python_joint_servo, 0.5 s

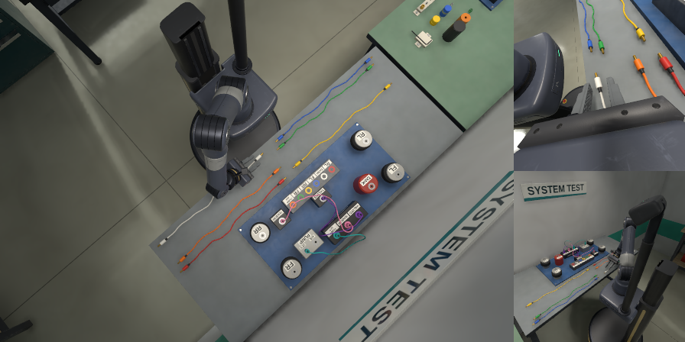R joints 51 45 107 33 77 18, 294 -104 43, 3 82 -58, 100 -3 1, 30. Torso joints 500. Base. Camera 466 -250 1370, -10 10 -99, 68 73 0
arm.servo_j([0.898, 0.784, 1.875, 0.574, 1.346, 0.306])
arm.gripper.move(0.030)
torso.move(0.500)
base.move(0.000, 0.000, 0.000)

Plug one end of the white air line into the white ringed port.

arm.servo_j([0.884, 0.799, 1.891, 0.580, 1.322, 0.290])
arm.gripper.move(0.021)
